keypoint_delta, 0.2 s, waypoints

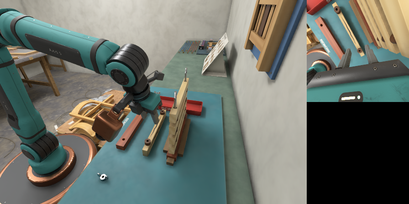R -27 336 421, 18 95 25, 81 0 -58, 42. Camera 1270, -2 54 84, 100 4 0

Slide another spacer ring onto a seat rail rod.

R479548481518493513512493506
